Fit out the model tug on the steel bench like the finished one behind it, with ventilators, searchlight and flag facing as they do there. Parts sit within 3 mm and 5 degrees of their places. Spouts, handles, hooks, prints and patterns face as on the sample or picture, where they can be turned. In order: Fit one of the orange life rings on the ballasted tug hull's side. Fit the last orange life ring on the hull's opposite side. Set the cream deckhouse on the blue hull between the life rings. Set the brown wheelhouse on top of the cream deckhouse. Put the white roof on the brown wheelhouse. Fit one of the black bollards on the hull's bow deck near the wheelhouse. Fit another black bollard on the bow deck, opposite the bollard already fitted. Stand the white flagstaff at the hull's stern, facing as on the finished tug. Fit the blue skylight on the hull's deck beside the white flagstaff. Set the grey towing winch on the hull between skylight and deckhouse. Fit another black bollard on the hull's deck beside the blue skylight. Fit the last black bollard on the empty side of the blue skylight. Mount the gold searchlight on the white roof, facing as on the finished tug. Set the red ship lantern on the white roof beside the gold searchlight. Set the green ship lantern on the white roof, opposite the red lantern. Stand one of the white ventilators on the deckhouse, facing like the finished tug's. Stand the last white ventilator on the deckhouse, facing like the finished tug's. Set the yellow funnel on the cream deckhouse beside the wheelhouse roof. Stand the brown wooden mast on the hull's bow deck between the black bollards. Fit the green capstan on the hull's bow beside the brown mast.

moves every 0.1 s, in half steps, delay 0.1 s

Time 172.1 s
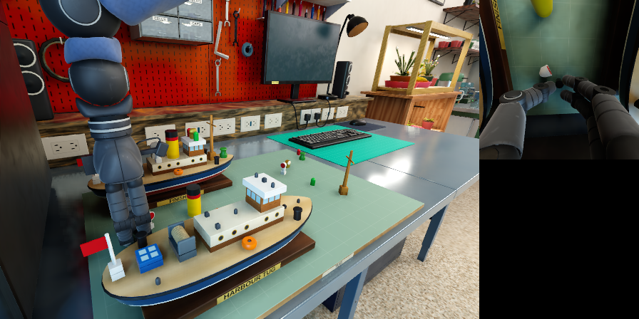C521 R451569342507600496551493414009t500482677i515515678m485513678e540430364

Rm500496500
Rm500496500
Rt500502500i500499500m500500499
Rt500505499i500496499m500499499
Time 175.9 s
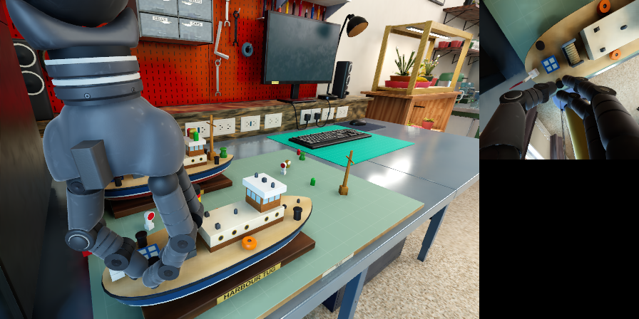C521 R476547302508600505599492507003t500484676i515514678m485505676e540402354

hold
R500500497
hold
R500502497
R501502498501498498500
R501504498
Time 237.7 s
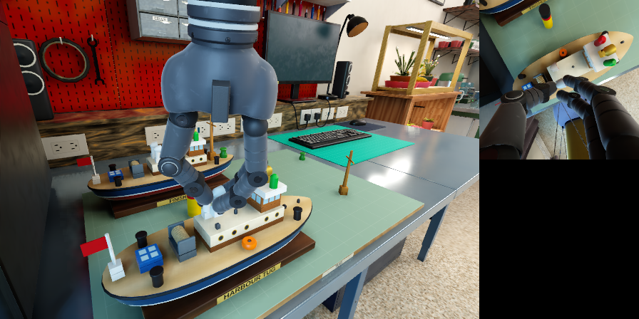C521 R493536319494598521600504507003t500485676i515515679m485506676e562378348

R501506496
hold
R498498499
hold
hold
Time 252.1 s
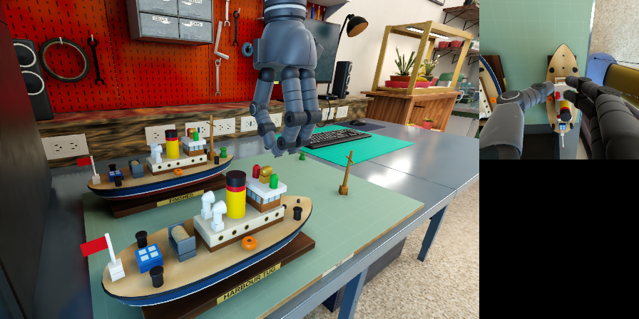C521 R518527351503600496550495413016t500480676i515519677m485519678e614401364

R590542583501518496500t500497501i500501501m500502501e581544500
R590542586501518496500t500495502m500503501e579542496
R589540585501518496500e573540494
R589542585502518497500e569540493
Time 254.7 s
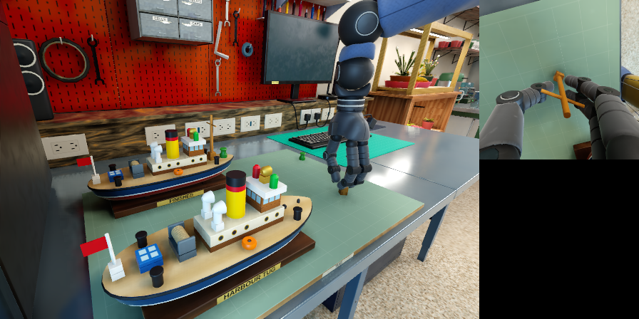C521 R568564392505600495528494404018t500479676i515519678m485519678e655432362

hold
hold
hold
Rt500504500i500495500m500495500
hold
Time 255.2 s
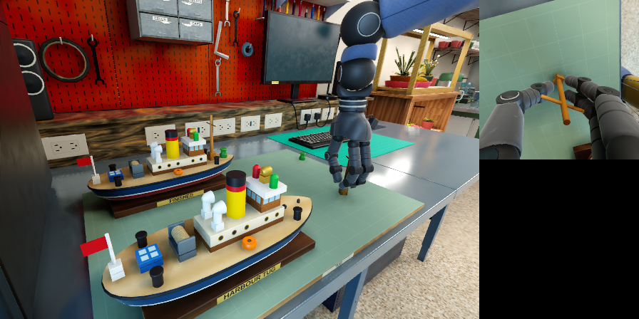C521 R569564393506600495528494404018t500479676i515519678m485519678e656432361

Rt500505500m500495500
Rt500504500i500495500m500495500
Rt500504500i500495500m500495500
Rt500504500i500495500m500495500
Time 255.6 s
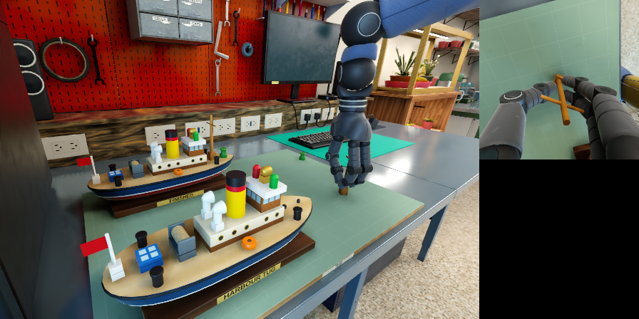C521 R569564393506600495528494404007t500484676i515514678m485514678e656432361

Rt500504500i500495500m500495500
Rt500501499i500499499m500499499
Rt500503498i500497498m500498499
Rt500506497i500495497m500497498
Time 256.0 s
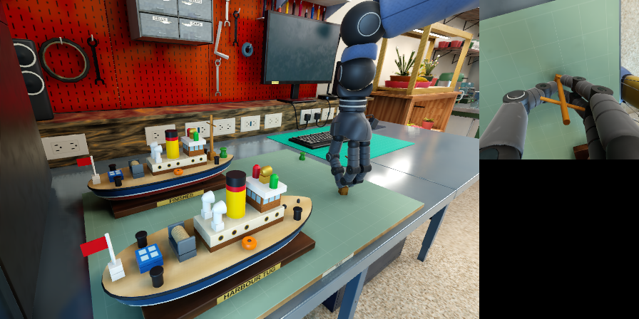C521 R569564393506600495528494404001t500487677i515511679m485509678e656432361

hold
Rt500506498i500494498m500497499
Ri500493498
hold
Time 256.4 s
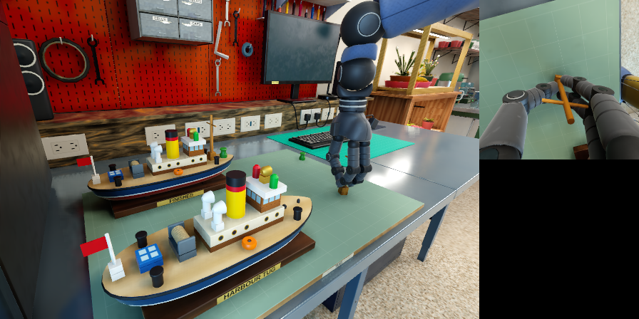C521 R569564393506600495528494404000t500488676i515511678m485506676e656432361

Ri500492497
R498492496t500505498m500499500
R497484495
R490474490500504500500
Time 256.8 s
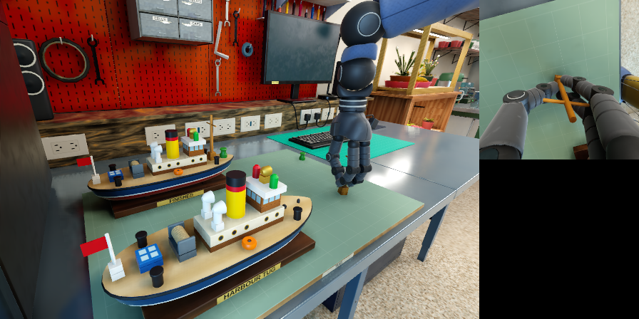C521 R569564393506600495528494404000t500489676i515511678m485505676e656432361

R479466478500510500500
R466460463498526499500
R454460451498546499500e482490506
R451464449500566500500e483492505
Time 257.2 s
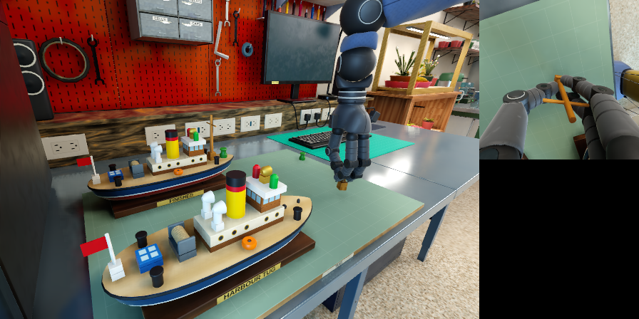C521 R565558389505600494520493402000t500489676i515511678m485505676e655430361

R453470453500578500500e492498504
R461476456500586500500e498508503
R462478460499588502500e502510501
R462480460499588502500e502512501
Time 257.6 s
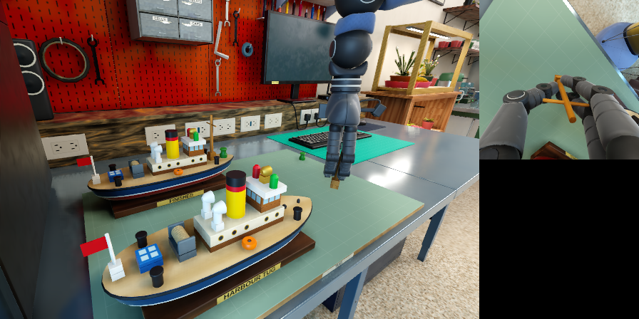C521 R556552379502600493468494406000t500489676i515511678m485505676e653429362

R462478460497588500500e504508501
R464478459497588500500e502508501
R464478459499586502500e503506500
R464480462499586502500e502508501
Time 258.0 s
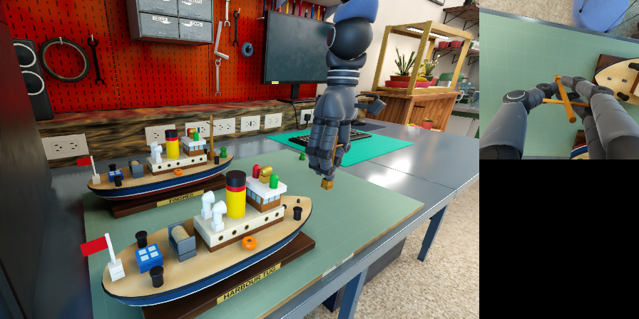C521 R548548372497600492418493443000t500489676i515511678m485505676e652430362

R464480462499586502500e500508503
R464478462499584502500e495504503
R462478460500584503500e489500504
R462478460500582503500e485500506
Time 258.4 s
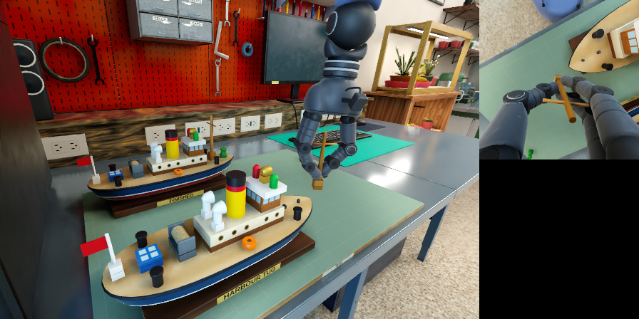C521 R541544364492600495400492501000t500489676i515511678m485505676e651430363

R458478457499580502500e474494510
R453478450499576502500e459488514
R449482448499564502500e448486515
R451488449499546502500
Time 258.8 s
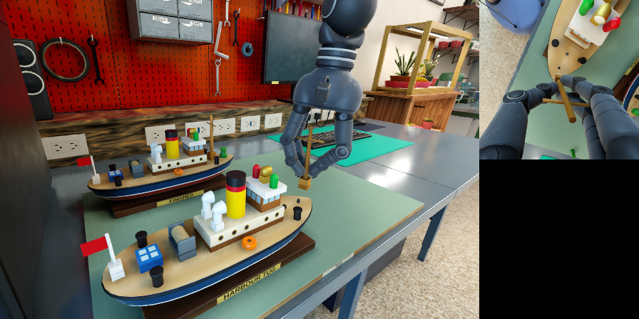C521 R532540356490600500417492554000t500489676i515511678m485505676e643427366

R459498458500526500500
R472510471500512500500
R485516483
R495516491
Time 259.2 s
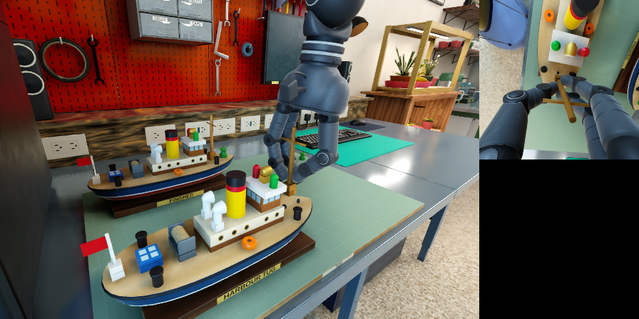C521 R524540348491600502431492572000t500489676i515511678m485505676e632425369

R498508496
R500504497502500501500
hold
hold
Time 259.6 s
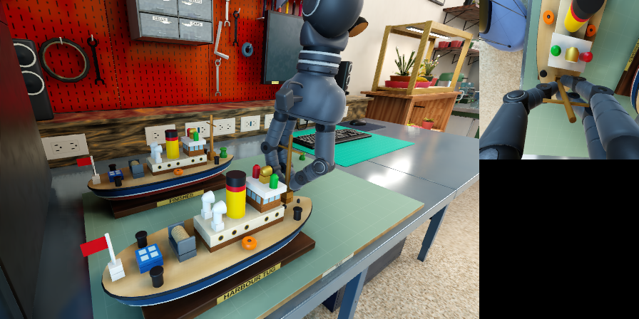C521 R523543347490599502431491572000t500489676i515511678m485505676e631427370

hold
Ri500491496
hold
hold
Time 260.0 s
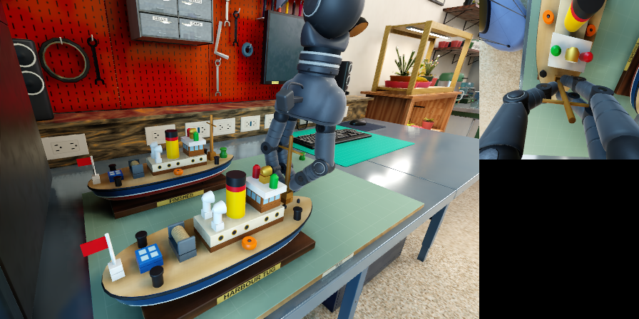C521 R523543347490599503431491572000t500489676i515511678m485505676e631427370

R500498497497502500500
R500500497497504500500
R501502496497506500500
R501504496497506500500
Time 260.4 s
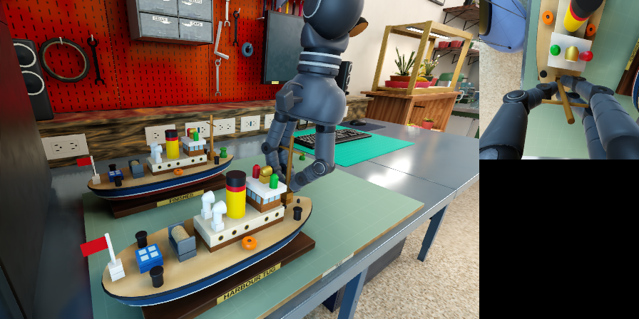C521 R523543347490599501433492574000t500489676i515511678m485505676e632428370

R500504497
R500504497
R498504496
R498506496
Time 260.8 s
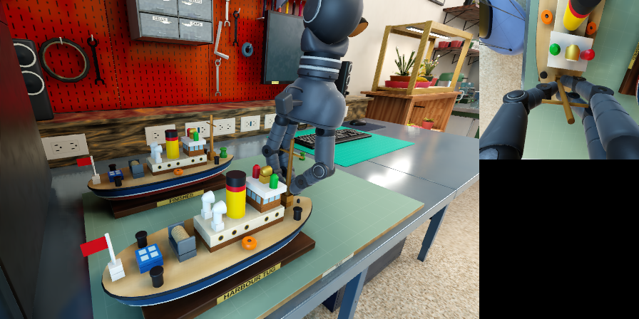C521 R524545347490599500434493575000t500489676i515511678m485505676e632429370

R497508498
R498512499
R500514497
R500512497
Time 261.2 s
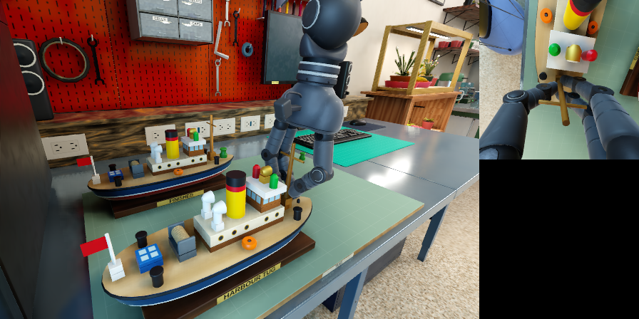C521 R523547347490599500434493575000t500489676i515511677m485505676e632430370

R500512497e504506501
R500510497
R501508496
hold
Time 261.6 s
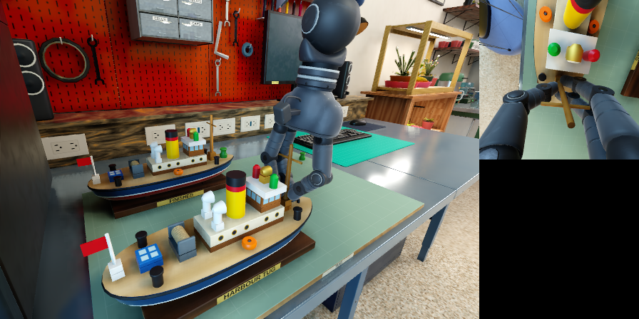C521 R523548347489599500434493575000t500489675i515511677m485505676e632431370

R501506496500500500500
hold
hold
R501504496t500502500i500496499
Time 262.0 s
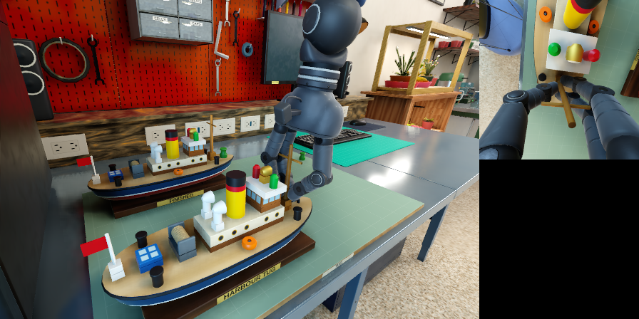C521 R523548347489599500435492575000t500488676i515511677m485505676e632431370

R501502496t500499500i500499500
Rt500498500i500501500m500502500
R501500498t500497500i500503500m500503500
R508498503t500496500i500504500m500505500
R515494510t500493500i500508501m500511501
R526480518i500508501m500511501
R533462526t500496501i500507501
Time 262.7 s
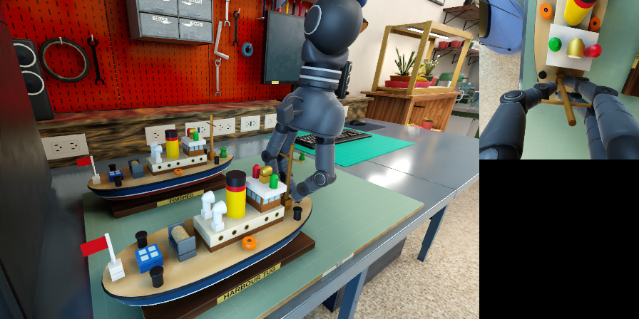C521 R525548348489599500435493575007t500484676i515517677m485510676e634431370

R531444529t500498501i500502500m500505501e551478477
R527438531i500499500e544474476
R521454547m500502501e538486481
R521482567i500498500e531504486
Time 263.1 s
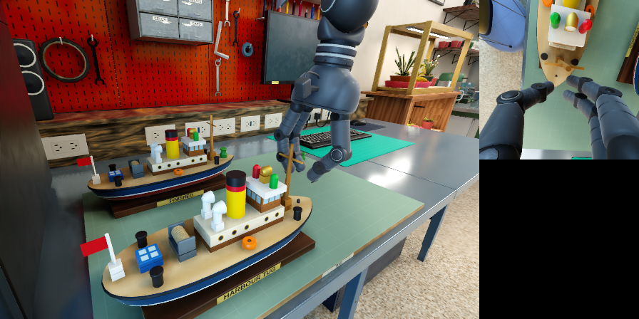C521 R531538354489599500434492575018t500479677i515522678m485518677e644427365

R526506597501498498500e530516491
R531520616501496498500e528524494
R536526630501494498500e521522496
R537528631502494497500
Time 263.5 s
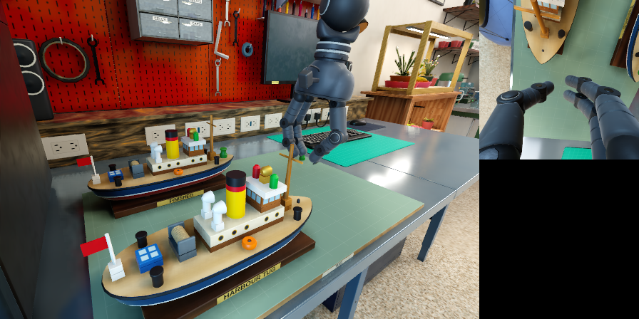C521 R536538373489599500433493574017t500479677i515520678m485519678e650429363

R536526632504492498500
R536528632504490498500
R536528632505490497500e481512511
R536528632505492497500e468508515
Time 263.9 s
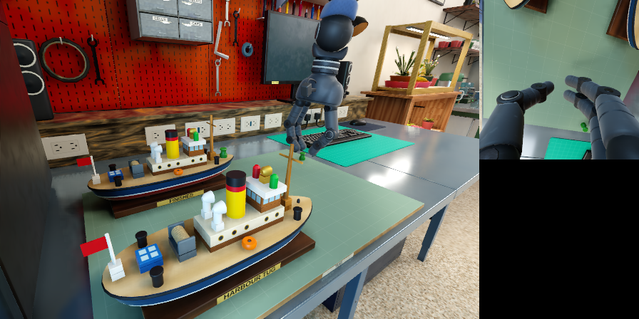C521 R545544401490600499429494570017t500479677i515520678m485519678e651433364

R535528634505492497500e464510517
R536528632504492498500e456516521
R534528631504494498500e450518522
R534524626504494498500e444520522
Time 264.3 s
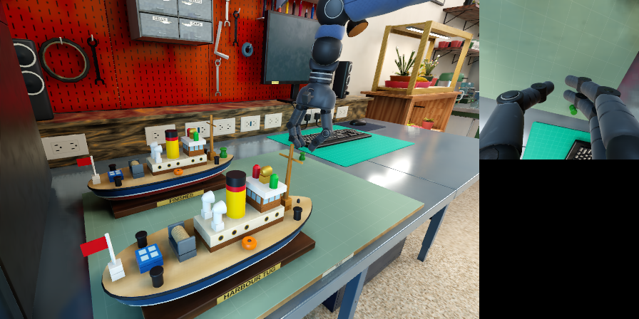C521 R553551429492600500425494565017t500479677i515520678m485519678e643434367

R527522602e442522523
R521518580e454520517
R512518553
R508516532
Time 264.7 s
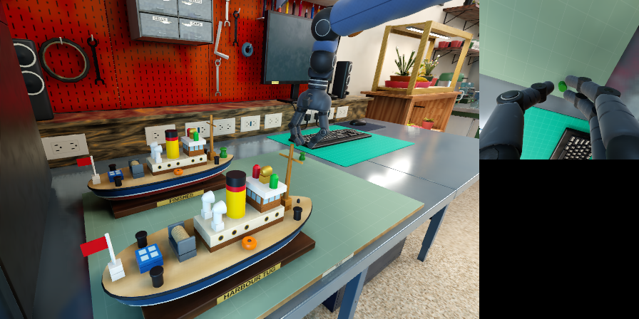C521 R559556452493600500423495563017t500479677i515520678m485519678e633437371

R502512517
R501510506
R498504499
hold
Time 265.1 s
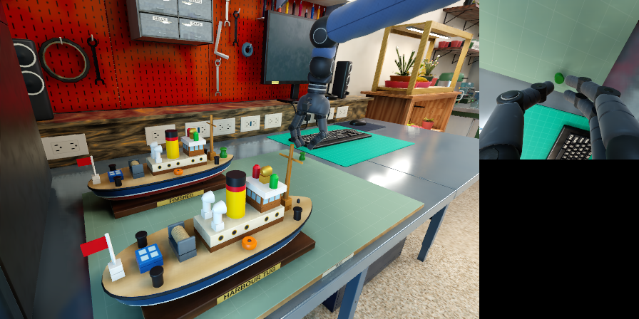C521 R560559457493600501423494563017t500479677i515520678m485519678e630440373

R500496497
hold
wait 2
R497506498t500495500i500505500m500505500
R497518498
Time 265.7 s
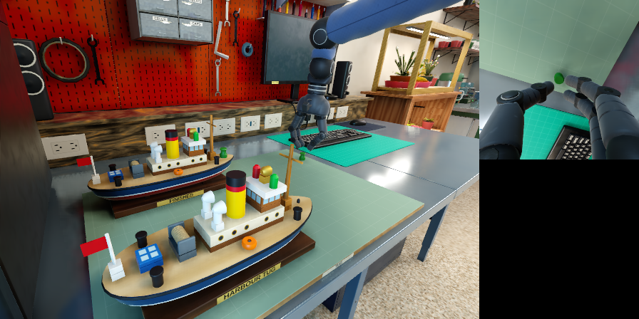C521 R560560457493600501423494563018t500479677i515520678m485519678e630440373

R498534499
R498540499t500498500m500502500
R500534497
R500518497
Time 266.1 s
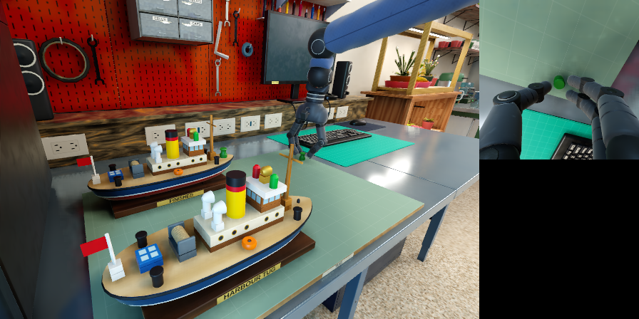C521 R560568458493600501423494563027t500474677i515524678m485524678e629444373

hold
hold
hold
Rt500504500i500496500m500496500
Rt500505500m500495500
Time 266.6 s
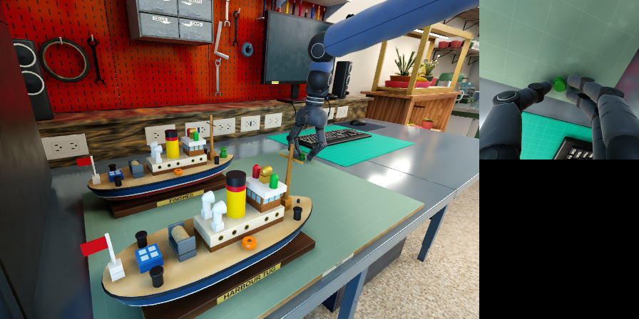C521 R560569458493600501423494563028t500474677i515525678m485524678e629445374

Rt500505500i500495500m500495500
Rt500505500i500495500m500495500
Rt500505500i500495500m500495500
Rt500505500i500495500m500495500
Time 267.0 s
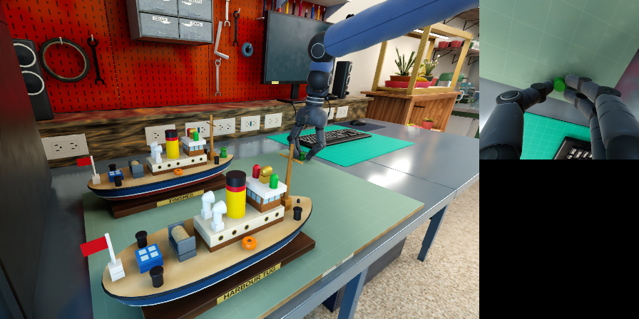C521 R560569458493600501423494563017t500479677i515520678m485519678e629445374

Rt500505500i500495500m500495500
Rt500500499i500501500m500495500
Rt500499500i500501500m500495500
Rm500495500
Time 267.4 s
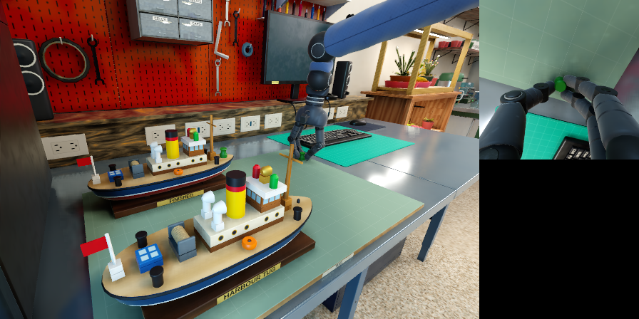C521 R560569458493600501423494563010t500483677i515517679m485513678e629445374

Rt500501500i500499500m500499500
Rt500504499i500496499m500499499
Rt500505498m500499498
Rt500504499m500499499
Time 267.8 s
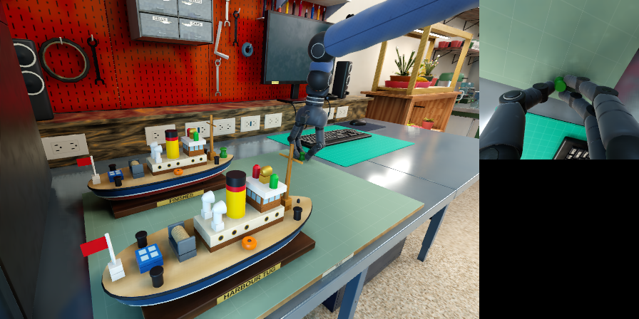C521 R560569458493600501423494563008t500482677i515517678m485510678e629445374

Ri500496499m500499500
Rt500503499
Rm500499500
R498498496i500495499
R496496489t500503499m500499500
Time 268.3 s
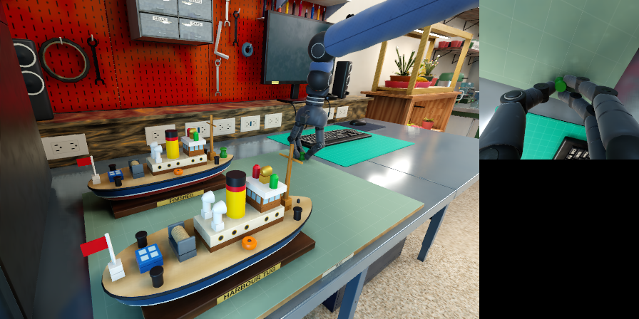C521 R560569458493600501423494563006t500484676i515517678m485508677e629445374

R493492479t500504499
R489486459i500495498e514492495
R482482438t500505498i500494497m500498499e525486491
R475474409500498500500
